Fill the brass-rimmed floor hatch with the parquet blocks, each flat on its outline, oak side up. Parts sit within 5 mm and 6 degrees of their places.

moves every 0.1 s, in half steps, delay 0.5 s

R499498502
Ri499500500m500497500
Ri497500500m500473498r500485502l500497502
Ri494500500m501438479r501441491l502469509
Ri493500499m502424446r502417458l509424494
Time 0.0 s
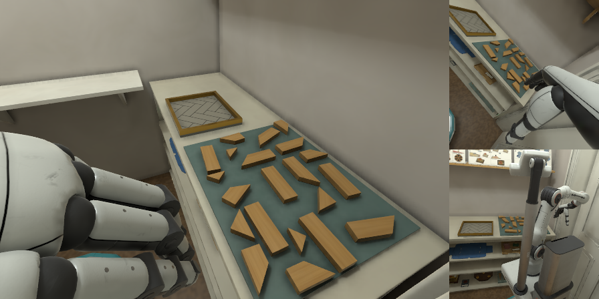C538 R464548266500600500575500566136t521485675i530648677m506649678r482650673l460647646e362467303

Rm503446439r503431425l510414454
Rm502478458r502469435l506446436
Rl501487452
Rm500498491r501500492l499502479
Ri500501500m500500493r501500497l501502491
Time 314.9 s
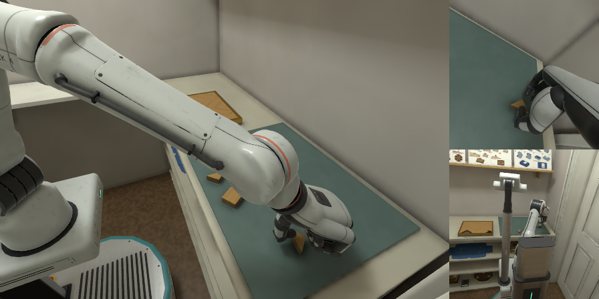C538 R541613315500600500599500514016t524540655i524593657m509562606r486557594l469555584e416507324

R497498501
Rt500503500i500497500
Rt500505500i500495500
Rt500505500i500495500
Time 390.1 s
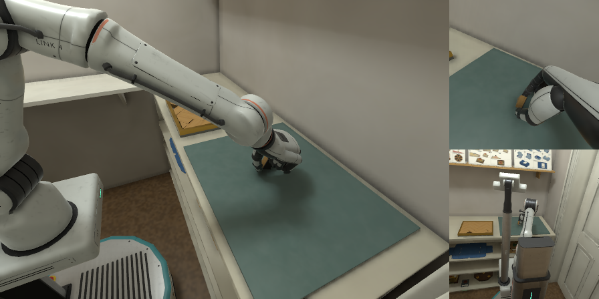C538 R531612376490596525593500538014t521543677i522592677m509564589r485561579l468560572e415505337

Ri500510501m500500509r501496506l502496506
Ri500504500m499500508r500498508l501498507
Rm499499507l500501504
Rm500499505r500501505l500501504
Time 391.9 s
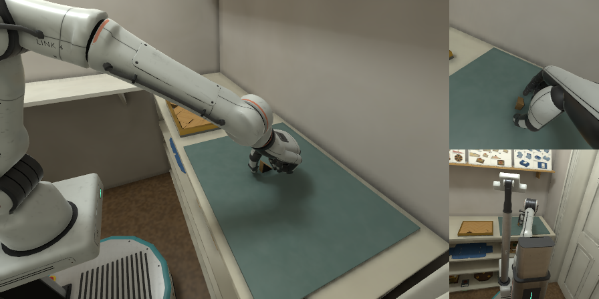C538 R531612376490596524593500538038t521525677i521607678m509562605r486557594l470555584e415505337

R497476501491500496500
R497476503485500494500
R496474505479500493500
R496474505477500492500
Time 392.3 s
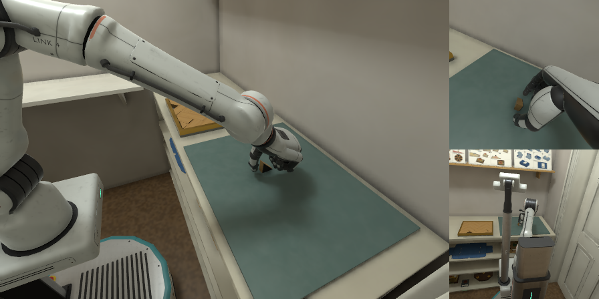C538 R531608376490597524593500538038t521525677i521607678m509562605r486557594l470555584e414505337

R498474506478500491500
R497480503482500492500
R497486501487500494500
hold
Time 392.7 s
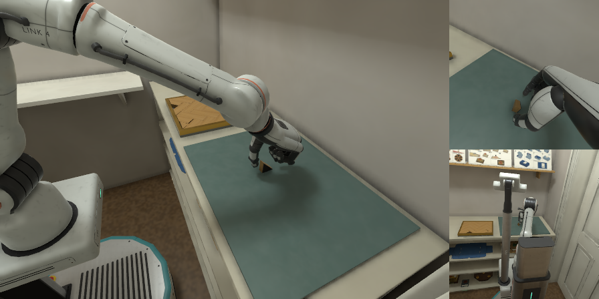C538 R531604376494599514593500538038t521525677i521607678m509562605r486557594l470555584e410503338

R498498499
hold
hold
Rt500499500i500502501
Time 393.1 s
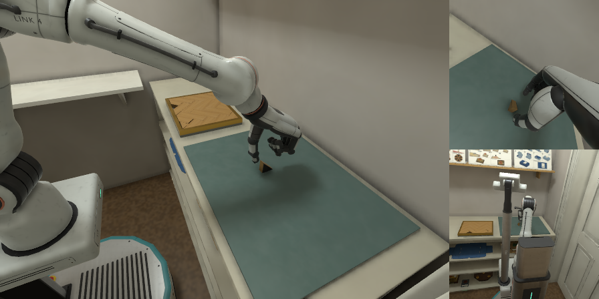C538 R531599376500600501593500537038t521525677i521607678m509562605r486557594l470555584e406501340

Rt500490501i500512502
Rt500477502i500521502
Rt500468500i500533498
Rt501475498i501528496
Rt501481497
Rt500490498
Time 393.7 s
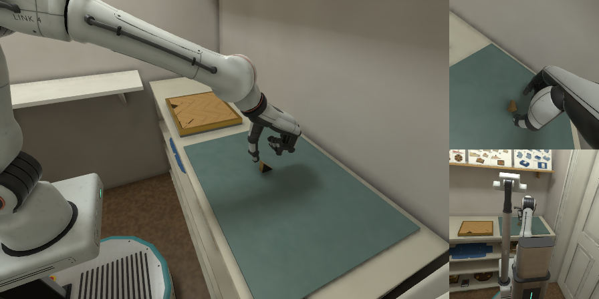C538 R531599376500600500593500538042t521523677i521612679m509562605r486557594l470555584e406501340

Ri500502500
hold
hold
hold
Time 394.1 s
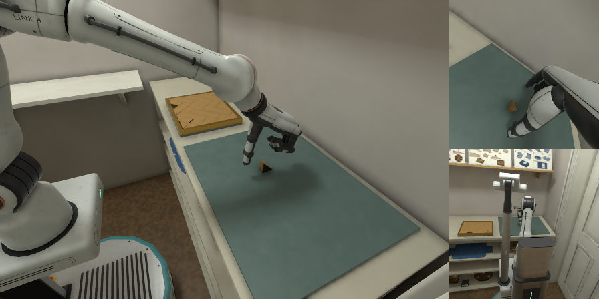C538 R531599376500600500593500538093t522490676i522647676m509562605r486557594l470555584e406501340

hold
hold
hold
hold
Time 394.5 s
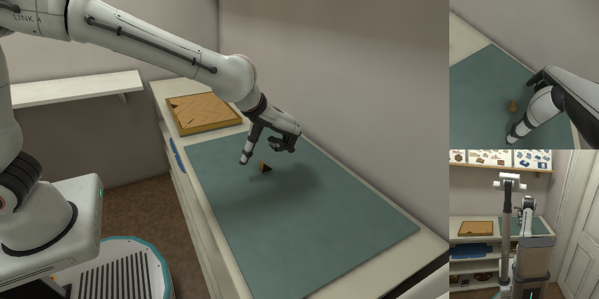C538 R531599376500600500593500538100t521484675i522649676m509562605r486557594l470555584e406501340

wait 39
R498498499500502500500t500507502i500491502
R498498499500508500500t500513502i500485502
R496498498500514500500t500514501i500484501
R496496500500518500500t500510500i500489500
R496496500500522500500i499489500
R498498499498524499500i499488500
R496498498498524499500t500487498i500489500
R496498498498524499500t500487499i500489497
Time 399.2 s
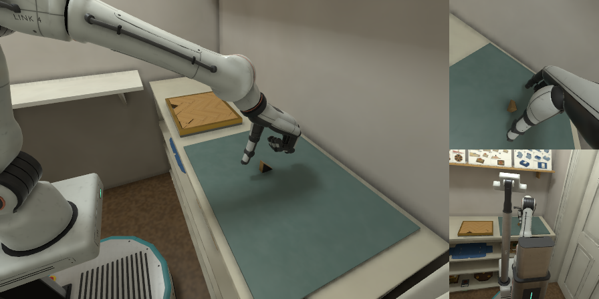C538 R531599376500600500595500532082t521495677i522633678m509562605r486557594l470555584e405501341

R496498498498526499500i500488489
R496498500500526500500i501488482
R496498500500526500500i502489482
R496498498498526499500i502490490
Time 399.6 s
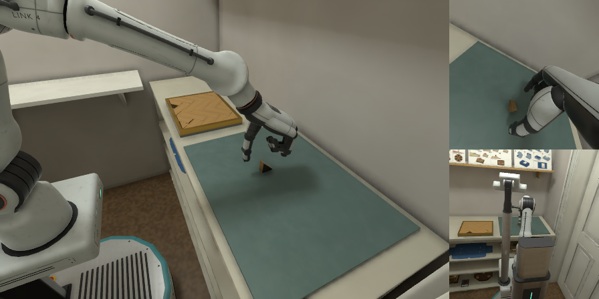C538 R530599376500600500599500515072t521497677i521619678m509562605r486557594l470555584e403500342

R496500498497524501500i502490496
R496500498497526501500t500506501i500500499
R498498499500526500500t500511502i500500499m500500498r500501497l501500498
R497496501500524500500t500506500i500496500m499500500r500501500l501500500
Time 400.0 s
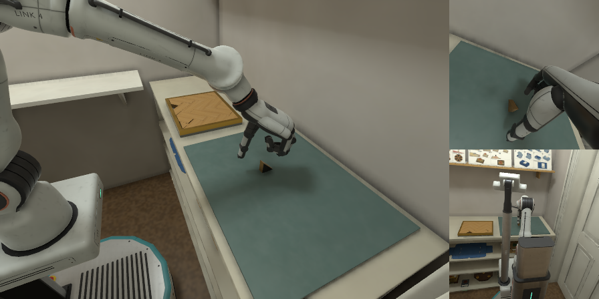C538 R530599376500600501600500493072t521488676i523600658m509562605r486557594l470555584e403500343

R496498498497524501500t500507499i500496500m500500501l500500501
R496500500497526501500t500508499i500496500r500500501
R496500500500526500500t500510500i500498500
R496498498500526500500t500511500
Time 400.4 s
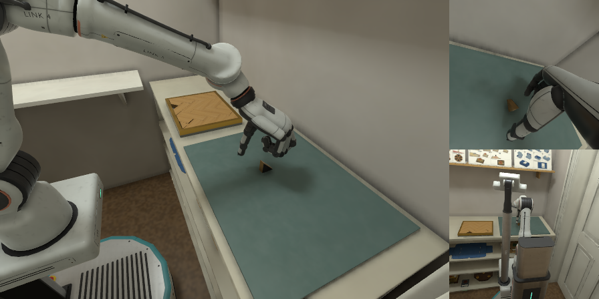C538 R530599376500600501597500476064t521494677i524597656m509562605r486557593l470555584e404501345

R496498498497524501500t500509500
R498500499497524501500t500507500
R496500500500526500500t500508500
R496498500500526500500t500509497
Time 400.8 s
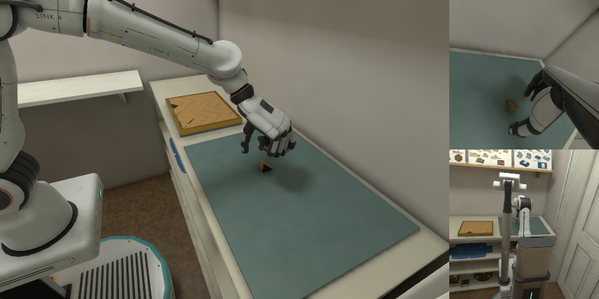C538 R529599376500600501589500455050t521505677i524592656m509561606r486557594l469555585e405502348

R496498498499524502500t501512490
R498500499499524502500t502517479
R496500498499526502500t502514482
R496500498500526500500t501509488
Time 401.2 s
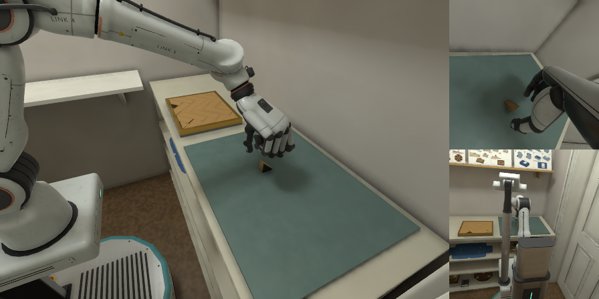C538 R529599376501600500580500440041t521514677i524591656m509562606r486557594l469555585e408504351

R498498499500524500500t501506497
R498498499499524502500t500505499
R496500498499524502500t500505500
R496502498500520500500t500501499i500498499m500500499l501500499
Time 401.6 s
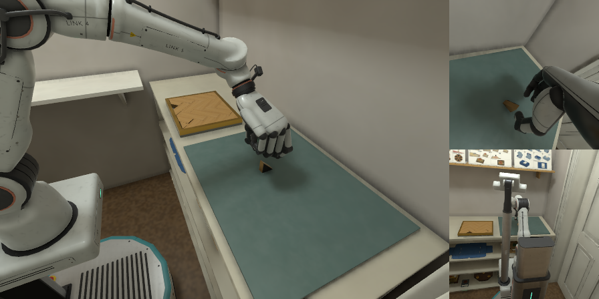C538 R528599376500600500567500426021t524534658i524591656m509562606r486557594l469555585e412506354

R496506498500514500500t501500500i500499500m499500500l501500500
R498512499499510502500t500499500i500499500
R498520499t500503499i500497499m500500498r500500498l500500498
R498524499t500501500i500499500m500501500r500499500l500501500
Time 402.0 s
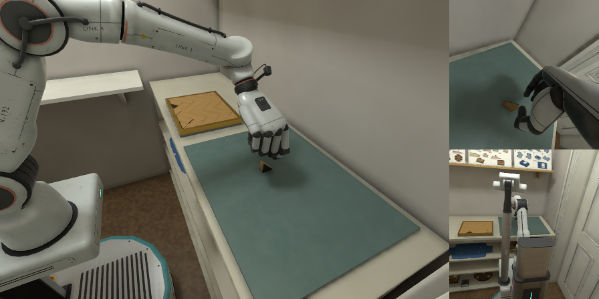C538 R528599376500600500552500415014t524541655i524591656m509562606r486557594l469555585e416509356

R499520497t500501500i500501500r500500501l500500501
R499514497t500500501l500500501
Rm500500501
R498500499
